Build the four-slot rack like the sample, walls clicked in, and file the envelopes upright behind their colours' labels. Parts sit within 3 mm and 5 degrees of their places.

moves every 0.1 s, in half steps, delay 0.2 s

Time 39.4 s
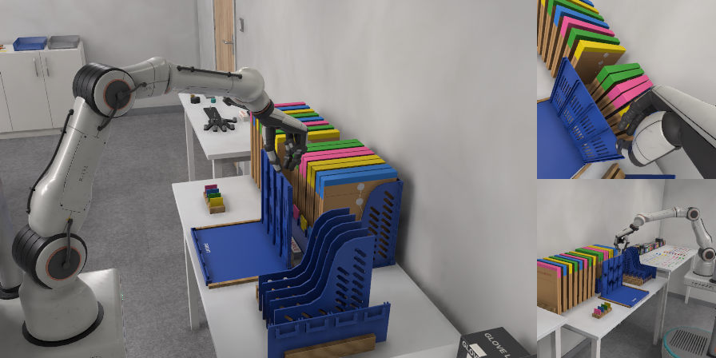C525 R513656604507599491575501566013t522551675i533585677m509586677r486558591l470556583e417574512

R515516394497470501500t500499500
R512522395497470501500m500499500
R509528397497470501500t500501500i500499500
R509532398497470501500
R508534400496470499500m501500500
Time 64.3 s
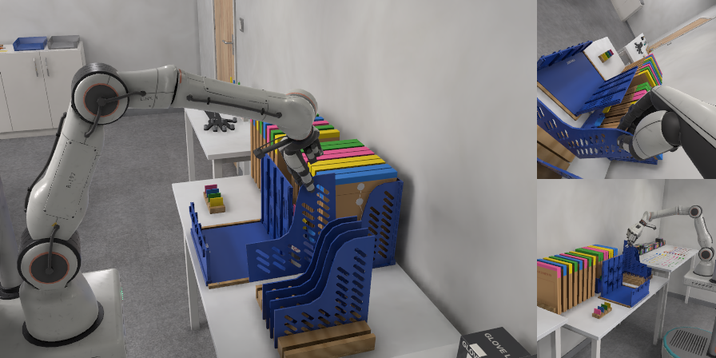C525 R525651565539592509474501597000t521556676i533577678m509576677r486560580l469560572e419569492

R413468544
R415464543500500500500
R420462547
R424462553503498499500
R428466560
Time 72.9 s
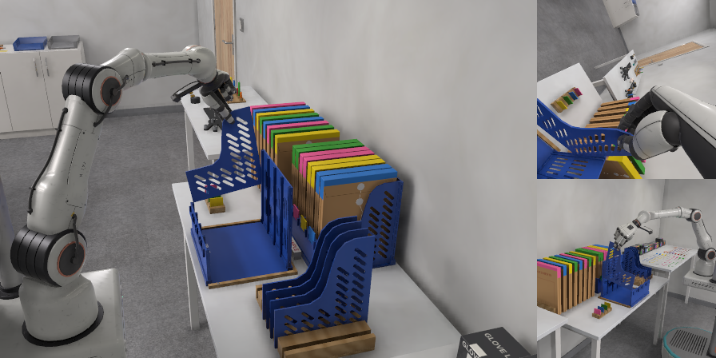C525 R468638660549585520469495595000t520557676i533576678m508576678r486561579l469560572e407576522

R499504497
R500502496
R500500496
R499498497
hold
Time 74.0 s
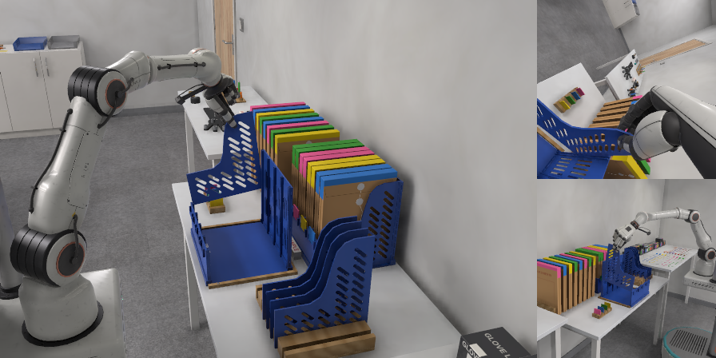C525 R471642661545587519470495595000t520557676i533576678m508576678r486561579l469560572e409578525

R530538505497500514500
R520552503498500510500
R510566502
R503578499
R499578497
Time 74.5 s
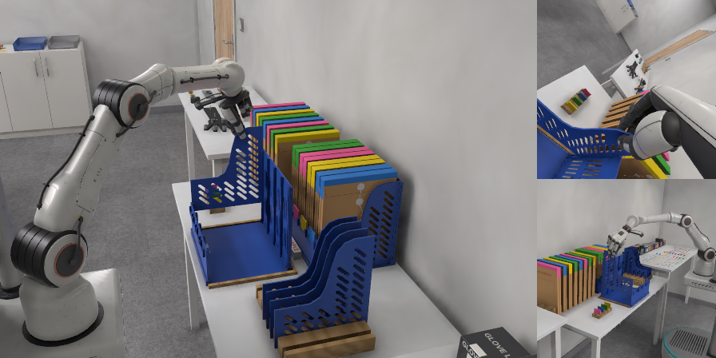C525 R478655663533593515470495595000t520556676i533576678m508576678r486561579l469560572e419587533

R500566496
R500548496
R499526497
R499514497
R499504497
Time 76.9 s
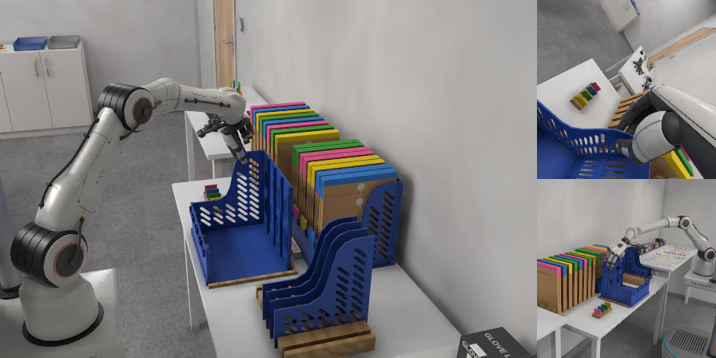C525 R478675663534593516470495595013t521549677i534584678m509584678r486558592l469556584e420590536

R489468489499500502500
R484454485
R486448480
R502456460
R522466438499500502500
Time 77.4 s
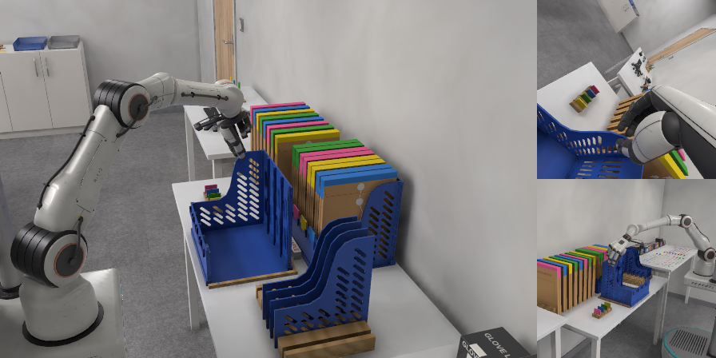C525 R476667661533593515470495595013t521549677i534584678m509584678r486557593l469556585e419588533

R538476418497500503500
R547480409
R552486402
R552488402497500501500t500499500i500501500
R552490402496500500500
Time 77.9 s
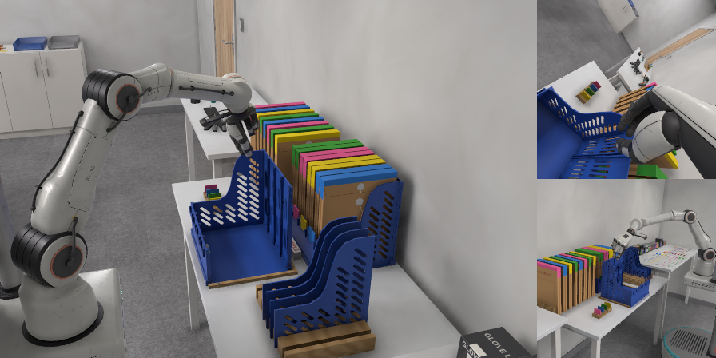C525 R485660642533593515470495595013t521549677i534584678m509584678r486557593l469556585e418579522

R554492403
R555494401
R552496402
R550496401496502500500
R550496401
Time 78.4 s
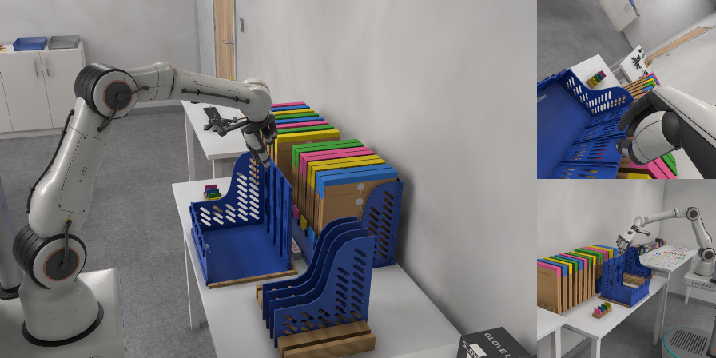C525 R499658616532594514470496595014t521548677i534584678m509584678r486557593l469556585e418574509

R550498401
R550500401498502499500m500501500
R552498398
R549500399496502499500
R552504398
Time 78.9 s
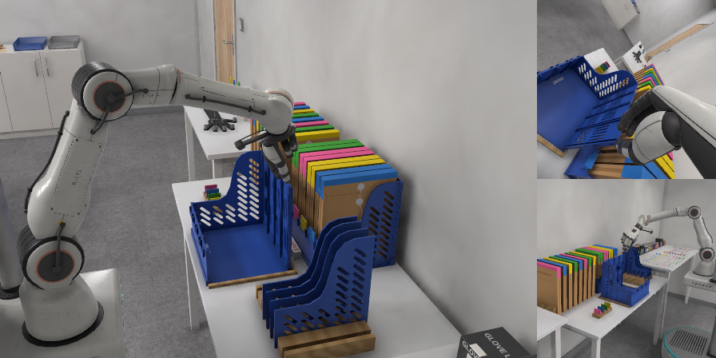C525 R513657589533594513471497596015t521548677i534585678m509585678r486557593l469556585e420571500

R548506401498502499500
R549506399
R548508401499502497500
R548514407
R545518416
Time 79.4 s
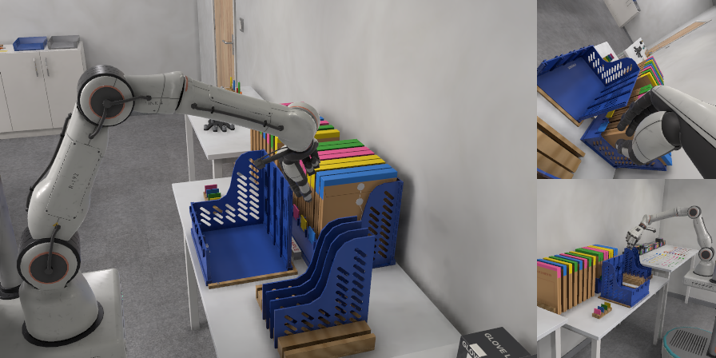C525 R527659562534593512472497596015t521548677i534585678m509585678r486557593l469556585e423571493

R534518438498502499500
R521514461
R509506482
R502500494
hold
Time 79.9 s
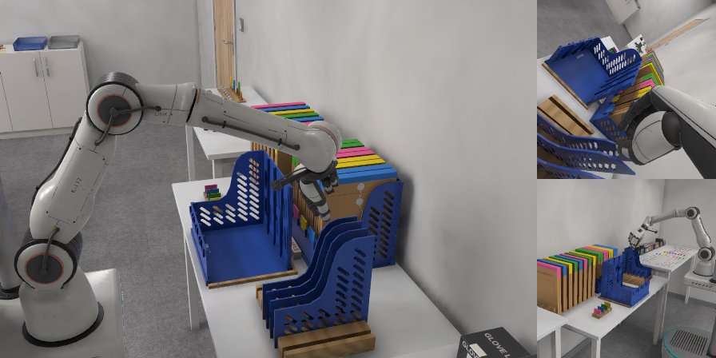C525 R536663545535593512473498596015t521548677i534585678m509585678r486557593l469556585e429574488

R498500499501500498500
hold
hold
hold
hold
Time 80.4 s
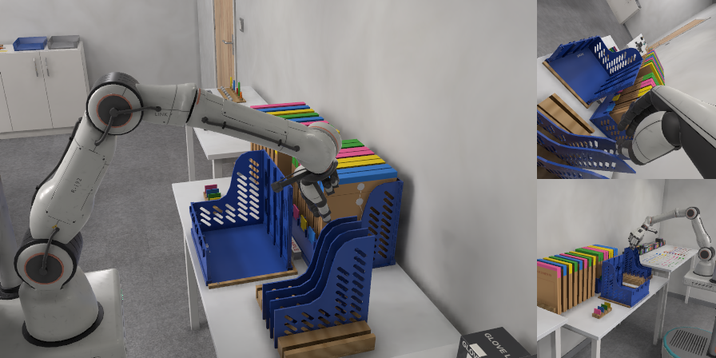C525 R536663545536593512473498596015t521548677i534585678m509585678r486557593l469556585e429574488

hold
R498498499
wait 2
R502504501
R506512502
R507520503
R510526502
R510526502
R508526501
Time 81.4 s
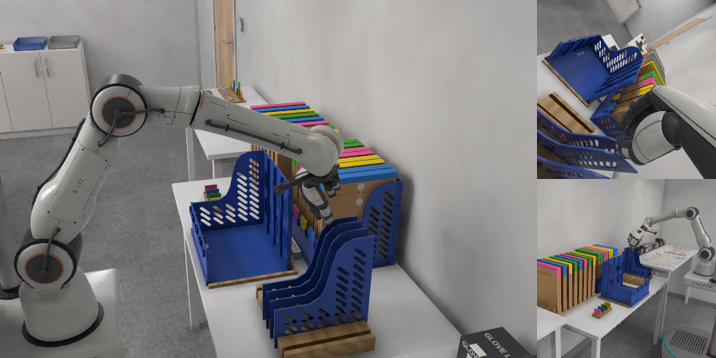C525 R538666546536593512473498596015t521548677i534585678m509585678r486557593l469556585e431575489

R507522503
R506518502
R502510501
hold
hold
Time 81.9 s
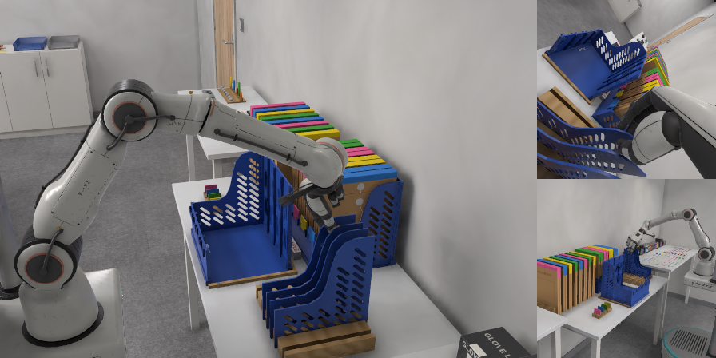C525 R541673547535593512473498596015t521548677i534585678m509585678r486557593l469556585e436578490

Rt500503500i500497500m500496500
R499498497498500499500t500505500i500495500m500494500
Rt500505500i500495500m500494500
Rt500505500i500495500m500494499
Rt500504500i500495500m500494500
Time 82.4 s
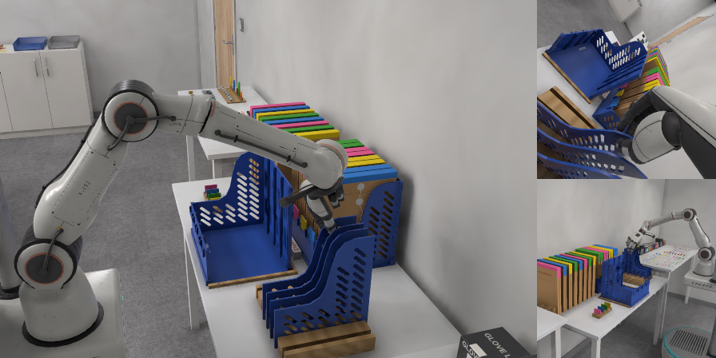C525 R541674547536593511473498596009t521551677i534582678m509582678r486557593l469556585e436578490

Rt500502500i500495500m500498500
Rt500504498i499499499m500498498
Rt501513496i499496498m500496497r500500497l501500497
Rt502520493i498493497m500492496r500500496l501501496
Rt502519493i498492497m499491496r500500496
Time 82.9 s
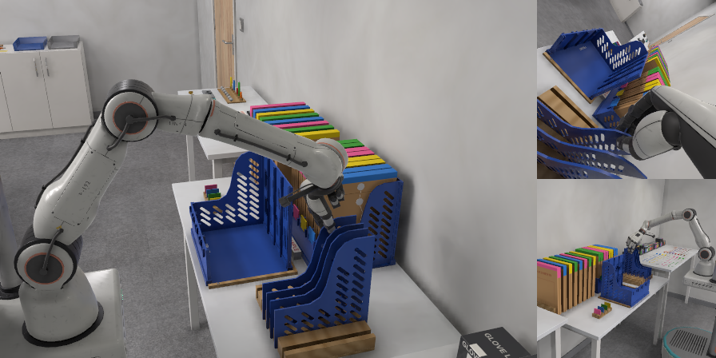C525 R541674547536593511473499596001t521554677i534576678m509577678r486557593l469556585e436577490

R498498499t502519493i498490496m499490495r500500496l501501496
Rr500500496
Rr500501496l501501497
Rr500501496l500501497
hold
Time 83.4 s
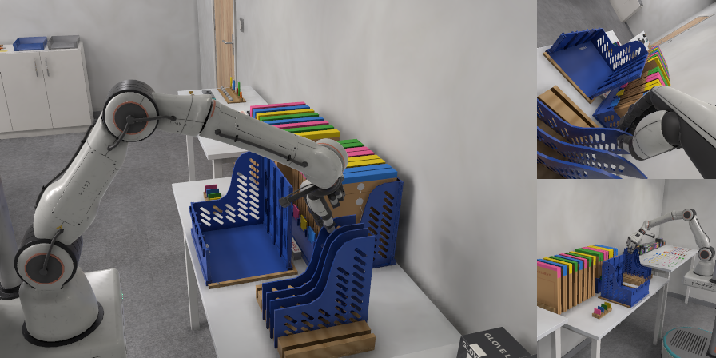C525 R541674547536593511473499596000t521557676i534576678m509577678r486557587l470557578e436578490

R498496499r499501496l500501497
R499486497
R499474497r499501497l500501497
R498456499
R493442502i498491497r500502499
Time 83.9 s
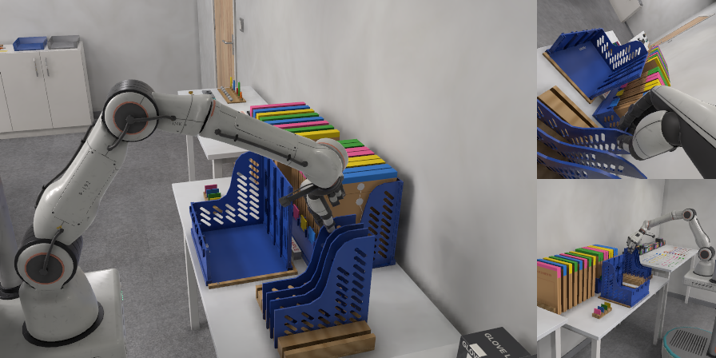C525 R541673547536593511473499596000t521556676i534576678m509576678r486559581l470559574e435577490

R480434507
R468432516501500498500
R453436527
R438444539503500499500
R427456547
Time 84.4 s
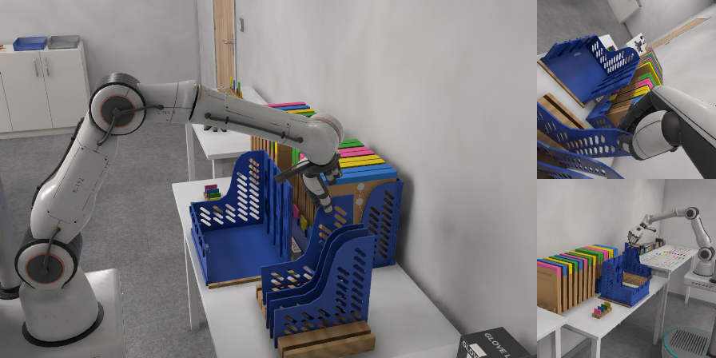C525 R537658549537592512473499596000t522557676i534576678m509576678r486560580l469559572e429573489

R418468552501500496500
R415472553501498496500
R414472553
R419468550
R419464550503498499500
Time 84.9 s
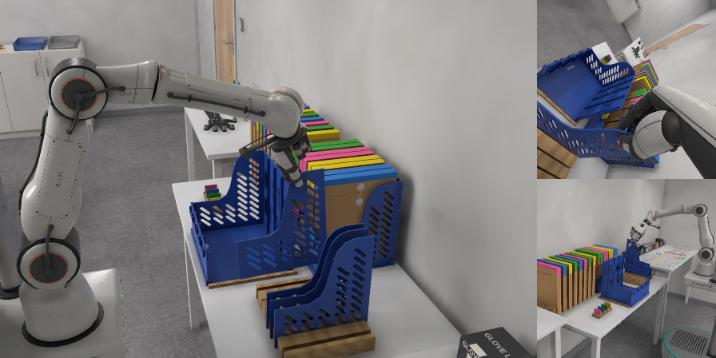C525 R518647563540591513473498596000t522557676i534576678m509576678r486560580l469559572e410566489

R418462552
R421464556
R429470563500498500500
R433476569501498498500
R439478577503498497500
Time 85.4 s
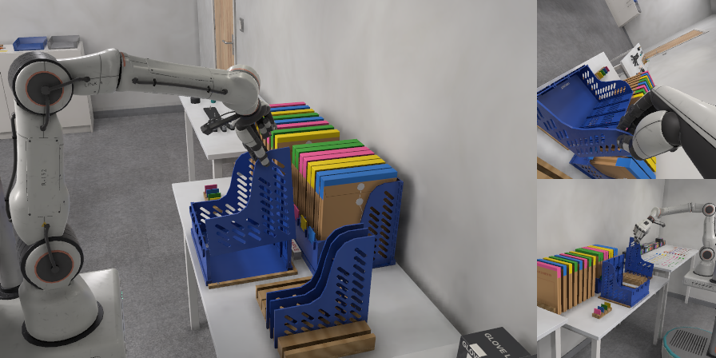C525 R496638578541590514472498596000t522557676i534576678m509576678r486560580l469559572e396563485

R447480578505498498500
R454478581505498498500
R457476586503498497500
R459474591504498495500
R461476592506498496500
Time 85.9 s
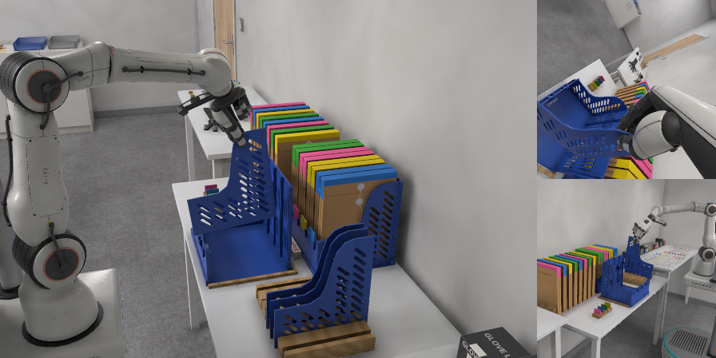C525 R480632600543589515471498596000t522557676i534576678m509576678r486560580l469559572e394563487

R465482592506500496500
R471488592
R481494583505500498500
R490498571505500498500
R497500552503500497500
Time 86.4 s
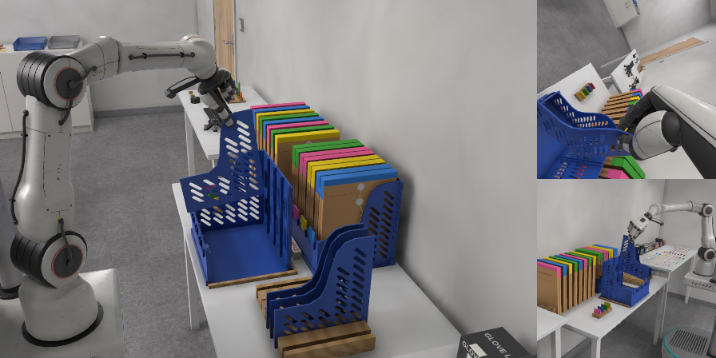C525 R470627626546587516471497596000t522557676i534576678m509576678r486560580l469559572e399565498

R502502539
R504502523
R507500511503500499500
hold
hold
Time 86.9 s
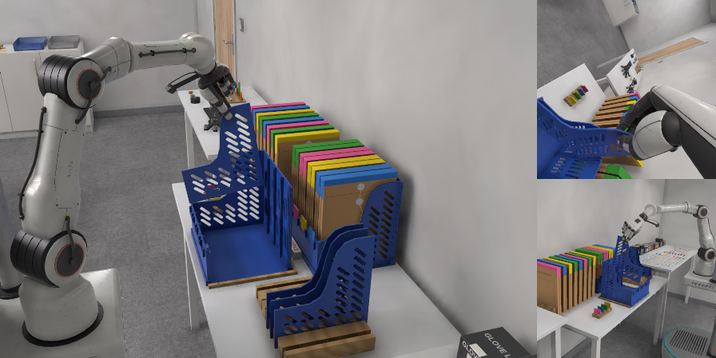C525 R469628641547586517472497596000t522557676i534576678m509576678r486560580l469559572e403568508

hold
hold
hold
R500496496
hold
